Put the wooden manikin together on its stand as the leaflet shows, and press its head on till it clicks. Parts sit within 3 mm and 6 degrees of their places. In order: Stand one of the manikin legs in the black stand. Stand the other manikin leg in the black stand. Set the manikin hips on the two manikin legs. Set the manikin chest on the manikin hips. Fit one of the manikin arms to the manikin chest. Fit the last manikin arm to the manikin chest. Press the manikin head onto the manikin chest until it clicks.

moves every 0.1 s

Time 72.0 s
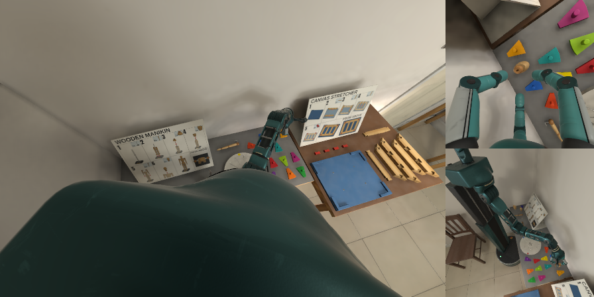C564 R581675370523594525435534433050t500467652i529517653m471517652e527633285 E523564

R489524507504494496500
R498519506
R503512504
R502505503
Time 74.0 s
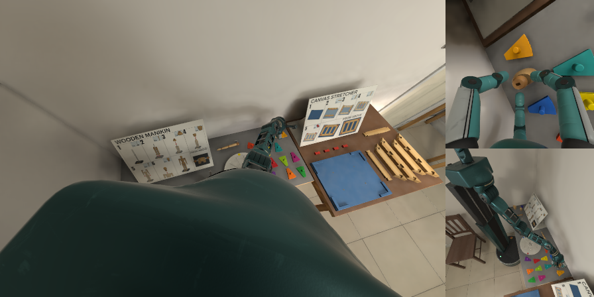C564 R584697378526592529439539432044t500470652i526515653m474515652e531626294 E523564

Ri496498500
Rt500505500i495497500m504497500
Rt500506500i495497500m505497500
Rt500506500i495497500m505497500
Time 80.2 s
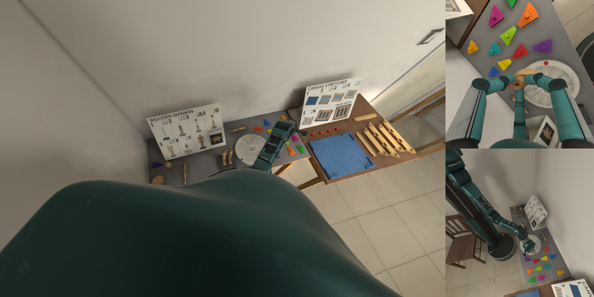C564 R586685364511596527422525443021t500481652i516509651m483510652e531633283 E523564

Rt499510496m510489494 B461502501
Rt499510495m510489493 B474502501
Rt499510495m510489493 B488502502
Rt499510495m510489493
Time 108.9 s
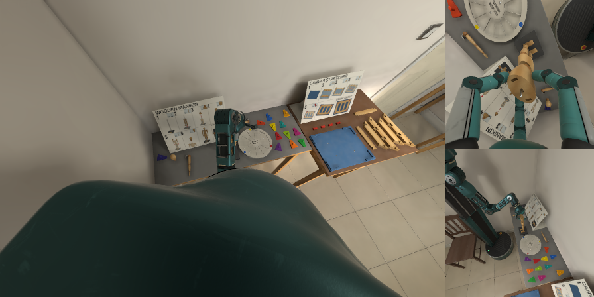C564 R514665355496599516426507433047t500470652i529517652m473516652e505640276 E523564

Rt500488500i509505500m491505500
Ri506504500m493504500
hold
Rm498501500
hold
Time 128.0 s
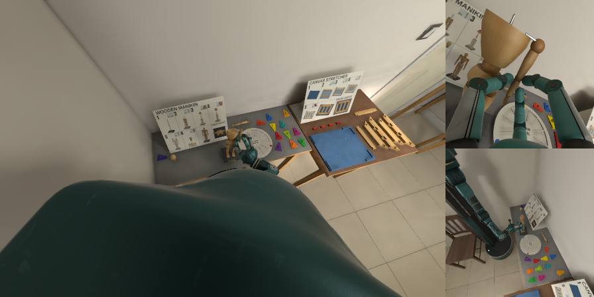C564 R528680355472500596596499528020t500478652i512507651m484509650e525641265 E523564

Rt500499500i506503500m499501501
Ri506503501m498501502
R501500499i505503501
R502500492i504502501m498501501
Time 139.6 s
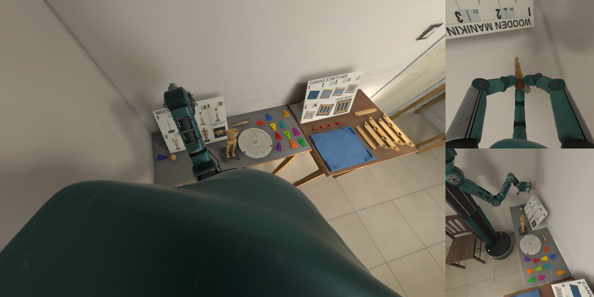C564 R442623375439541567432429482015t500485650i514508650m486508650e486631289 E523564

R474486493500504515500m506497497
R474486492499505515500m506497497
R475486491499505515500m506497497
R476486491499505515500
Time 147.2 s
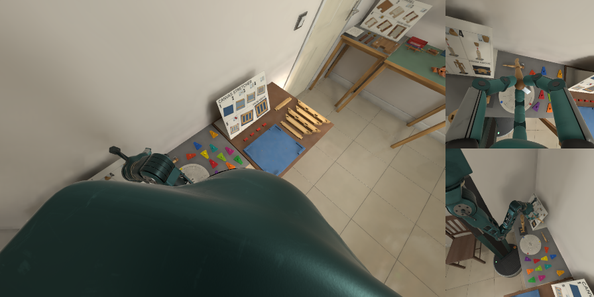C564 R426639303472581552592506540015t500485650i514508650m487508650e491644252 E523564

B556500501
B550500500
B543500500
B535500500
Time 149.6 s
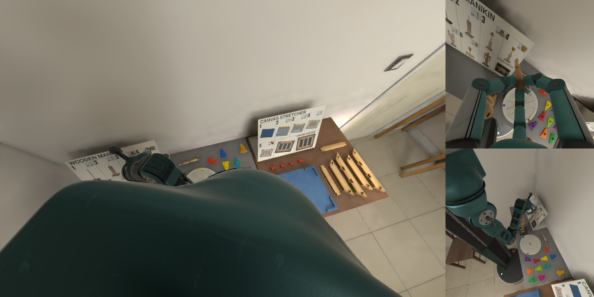C564 R426639303472581552592506540015t500485650i514508650m487508650e492644255 E523564

Ri493495496
Ri493495496
Ri493495496
Ri493495496
Ri494495496
Ri494495496
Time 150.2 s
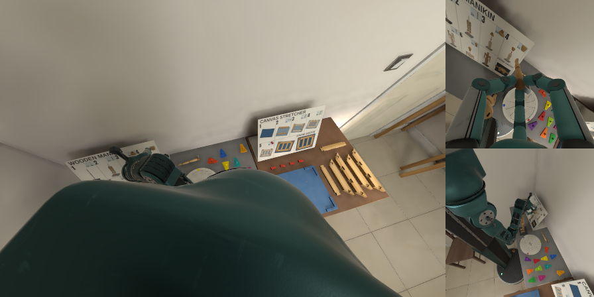C564 R426639303472581552592506540015t500485650i514508650m487508650e492644255 E523564

Ri494495496 E505500
Ri494495497 E525500
Ri494495497 E556500
Ri494495497 E591500
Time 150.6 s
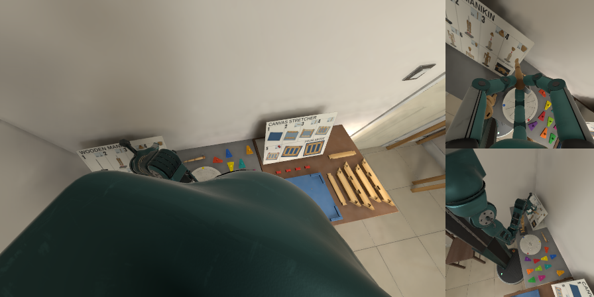C564 R436639312479581555596506528015t500485650i514508650m487508650e495644256 E530564

Ri493495496 E619500
Ri493495496 E635500
Ri493495496 E634500
Ri494495496 E617500
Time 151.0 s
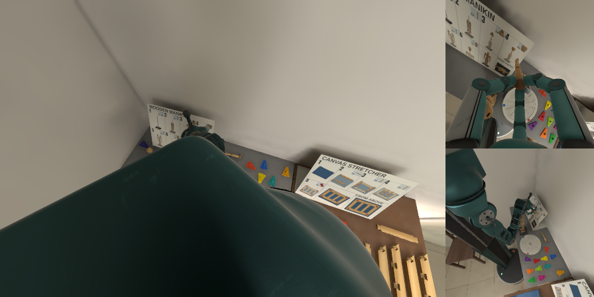C564 R486639334510581558597506475015t500485650i514508650m487508650e508644256 E561564

Ri494495496 E586500
Ri494495497
Ri494495497
Ri494495497
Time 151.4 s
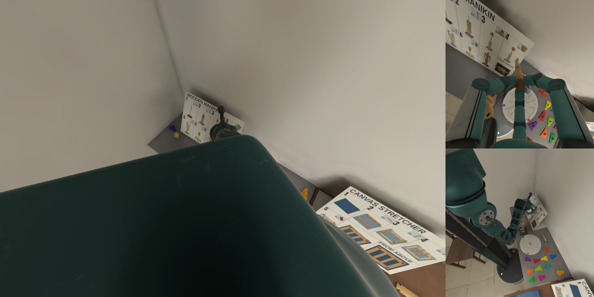C564 R509639335523581554588506453015t500485650i514508650m487508650e513644254 E574564

Ri493495496
Ri493495496
Ri493495496
Ri494495496
R496501500499500501500i494495497
R488503500496499504500i494495497
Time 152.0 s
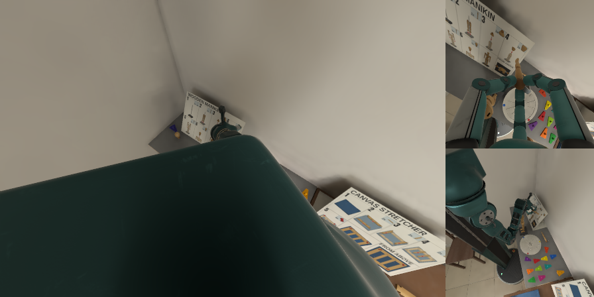C564 R509639335523581554588506453015t500485650i514508650m487508650e513644254 E575564

R478506499493498507500i494495497
R470507498490497510500i493495496
R465507497488496511500i493495496
R464506495487496511500i494495496
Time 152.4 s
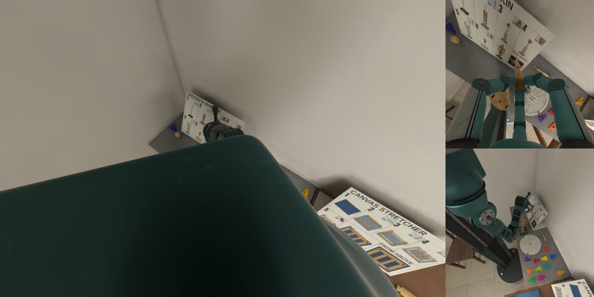C564 R497642334510590543589511455015t500485650i514508650m487508650e511643259 E575564

R464506493486496510500i494495496
R466505491485497509500i494495497
R470507491484498506500i494495497
R477512491483499502500i494495497
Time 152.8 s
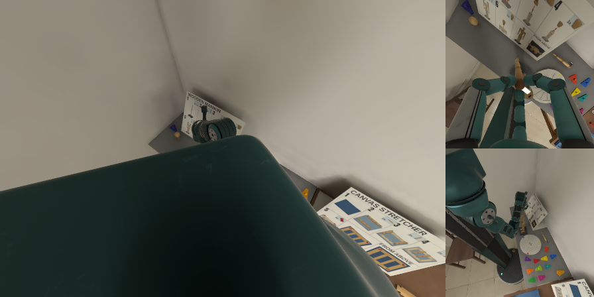C564 R483645330498597523589512456015t500485650i514508650m487508650e508640266 E575564

R485517492483499499500i494495496
R495519494485500496500i494495496
R501519497489500495500i494495496
R503517498494500496500i494495497
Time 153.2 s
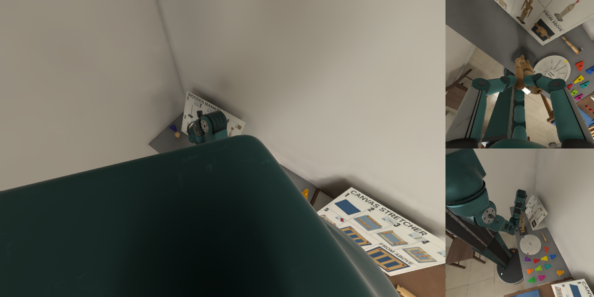C564 R480652327502600502589499455015t500485650i514508650m487508650e505639270 E575564

R502513499i494495497
R500508499500500500500i494495497
R500504500i494495497
Ri494495497
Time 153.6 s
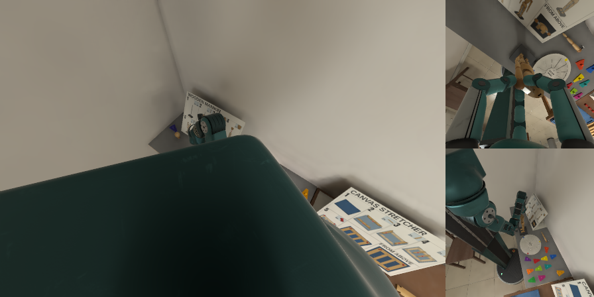C564 R480656327504600500589497455015t500485650i514508650m487508650e505639269 E575564

Ri494495497
Ri494495496
Ri494495496
Ri494495496
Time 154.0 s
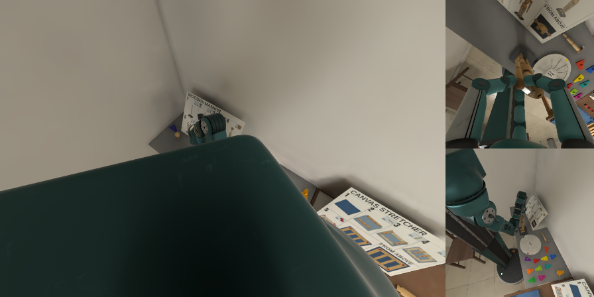C564 R480656327504600500589497455015t500485650i514508650m487508650e506639268 E575564

Ri494495497
R499500500i494495497
R497500502i494495497
R496501503i494495497
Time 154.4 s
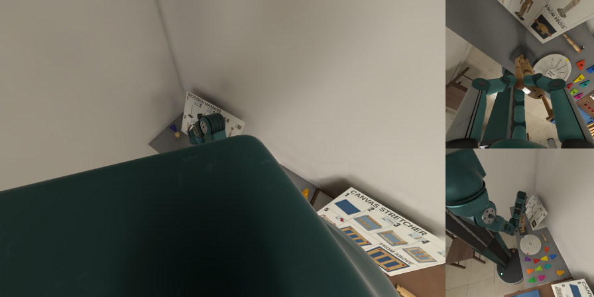C564 R479656327504600500589497455015t500485650i514508650m487508650e505639269 E575564

R497501502i494495497
Ri494495497
R500501500i494495496
Ri494495496
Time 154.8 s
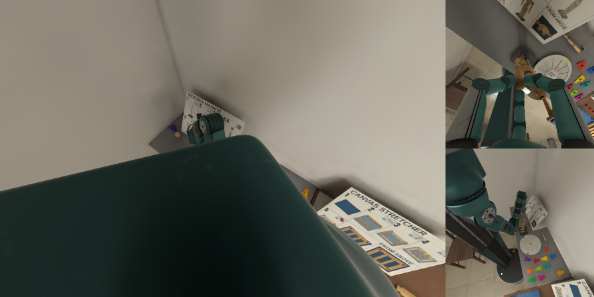C564 R479657328504600500589497455015t500485650i514508650m487508650e505639269 E575564

Ri494495496
Ri494495497
Ri494495497
Ri494495497
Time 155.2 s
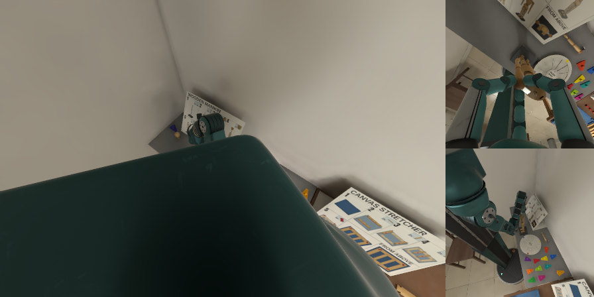C564 R479657328504600500589497455015t500485650i514508650m487508650e505639269 E575564

Ri494495497
R501501499i494495497
Ri494495497
R500502500i494495496
R500502500i494495496
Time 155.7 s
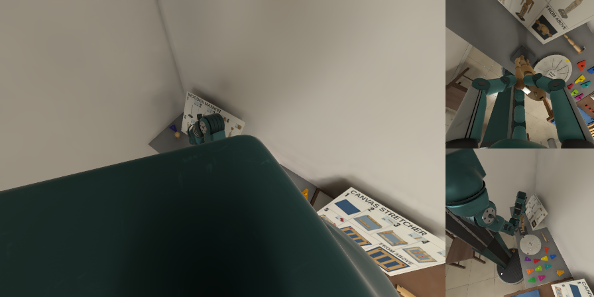C564 R479658328504600500589497455015t500485650i514508650m487508650e505639269 E575564

R500503500i494495496
Ri494495497
Ri494495497
R500500500i494495497
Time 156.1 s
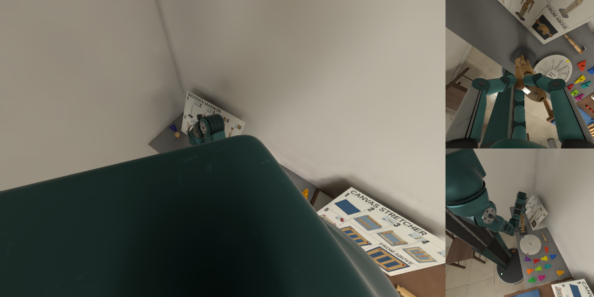C564 R479658328504600500589497455015t500485650i514508650m487508650e505639268 E575564

Ri494495497
Ri494495497
Ri494495497
Ri494495497
Ri494495496
R500502499500499500500i494495496
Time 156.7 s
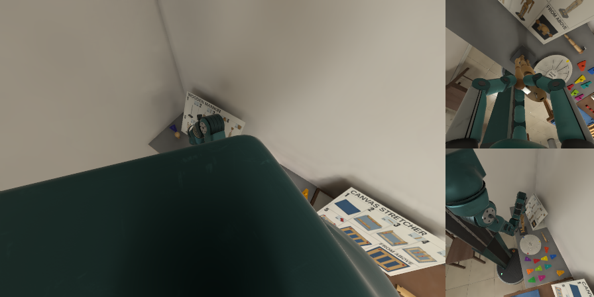C564 R479658328504600500589497455015t500485650i514508650m487508650e505639268 E575564

R500504499500498500500i494495496
R499506499500498500500i494495497
R499506499500498500500i494495497
R500505499i494495497
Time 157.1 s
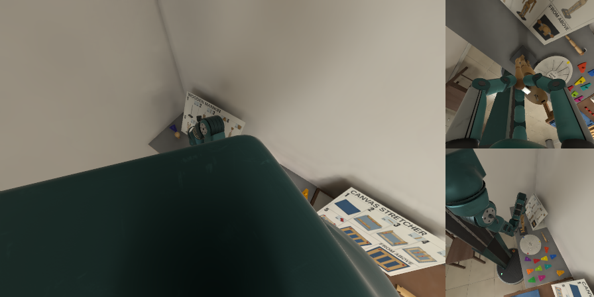C564 R479660327504600500591497458015t500485650i514508650m487508650e506640267 E575564

R500504500i494495497
Ri494495497
Ri494495497
Ri494495496
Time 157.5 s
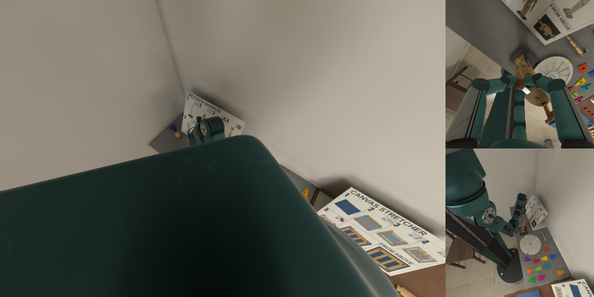C564 R479661327504600500591497458015t500485650i514508650m487508650e506640267 E575564

Ri494495496
Ri494495496
Ri494495497
Rt500501499i496497498m504498498
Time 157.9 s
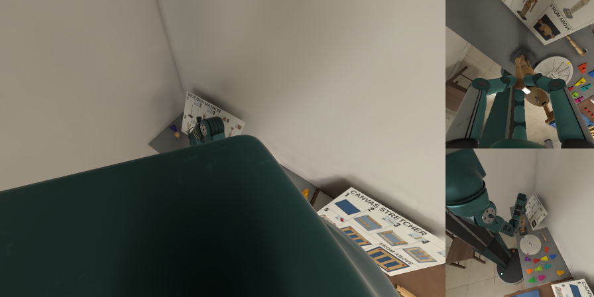C564 R479661327504600500591497458015t500485650i514508650m487508650e506640266 E575564

Rt500501500i499499500m501500500
Rt500499500i501500500m499500500
Rt500498500i501501500m499501500
Rt500497500i502501500m498501500
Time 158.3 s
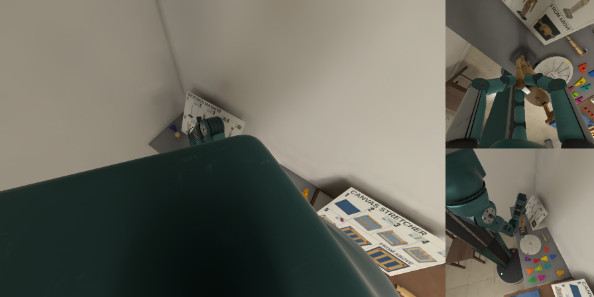C564 R479661327504600500591497458017t500484650i515509651m485508650e506640267 E575564

Rt500497500i502501500m498501500
Rt500497500i502501500m497502500
hold
Rt500499500
Rm498501500
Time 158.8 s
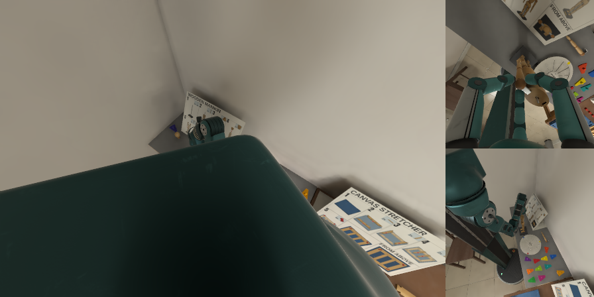C564 R479661327504600500591497458024t500480650i517510651m482510650e506640267 E575564

R500496500
R500487500m501500500
R501479501501499499500t500495501i505503500m496502501
R503475506503497498500t500493502i506504501m495503502
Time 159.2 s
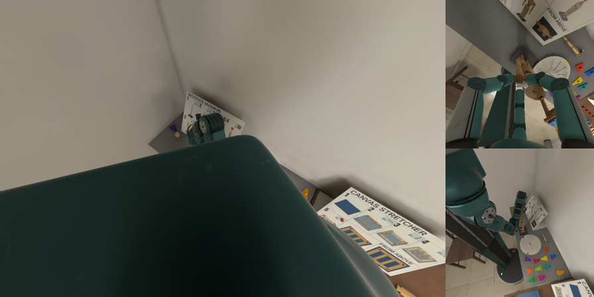C564 R479655328505600502591496459028t500478651i519511651m481511651e505639269 E575564

R505476513506494496500t500493502m494504502
R510483521509490493500t500495501i504502501
R513488526512487491500
R514490529513485491500i502501501m498501500
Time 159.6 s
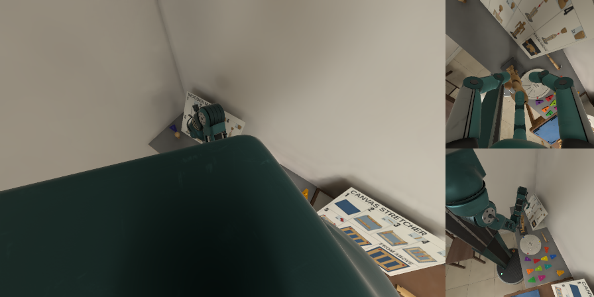C564 R483648337513598517596492472040t500471652i524514652m476514652e504636275 E575564

R514490529513485490500
R514490528513485489500
R513490527513484489500
R514491526513484489500
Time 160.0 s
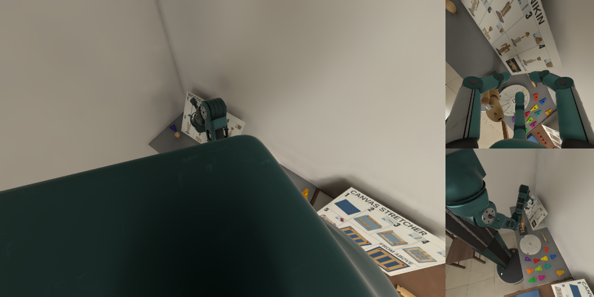C564 R489644350521590538598481492041t500471652i525514652m475515652e504634279 E575564

R514492525512484489500
R515494524512484489500
R515496523512483489500
R516498521512483488500
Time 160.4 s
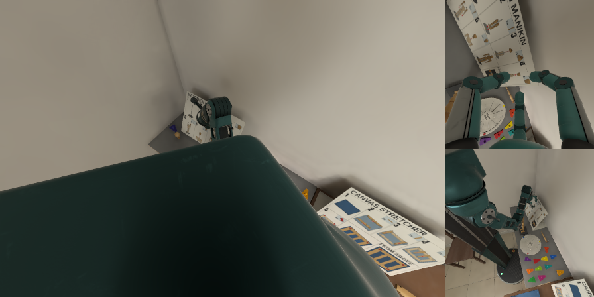C564 R495642360523578558593465510042t500471652i525514652m475515652e506634280 E575564

R516499519511482487500
R516501517511482487500
R514501515511482487500
R514502514511482487500
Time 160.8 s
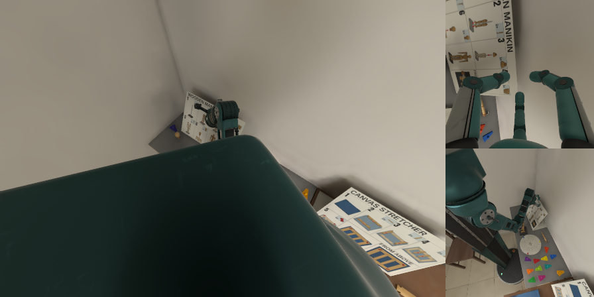C564 R502642368519564575580446526042t500471652i525514652m475515652e509635277 E575564

R513503512510481486500
R512503510510481486500
R510504508509481486500
R510505506509481485500
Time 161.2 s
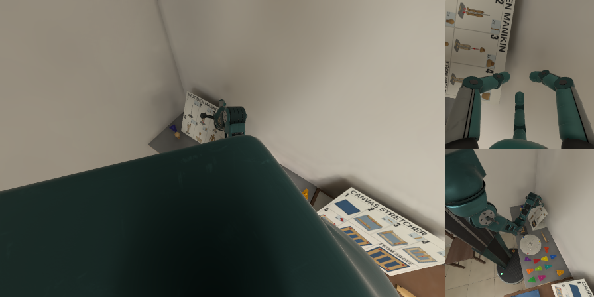C564 R506643372508550586559428536042t500471652i525514652m475515652e512637274 E575564

R509506504509480485500
R507507502508480485500
R507507501507480485500
R506508498507480485500
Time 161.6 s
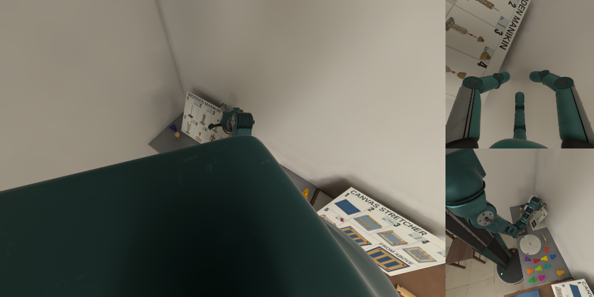C564 R509645373492540591530414540042t500471652i525514652m475515652e515639270 E575564

R506510496506480485500
R505512494506481485500
R504513492505481485500
R504514490505480485500
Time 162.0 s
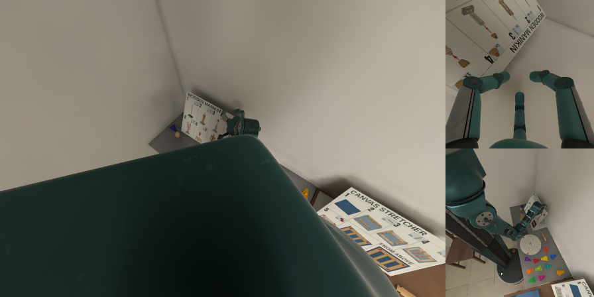C564 R510650370474536590500407537042t500471652i525514652m475515652e517640266 E575564

R504514489504480485500
R504516487504480485500
R505517485503481485500
R505519484503481485500
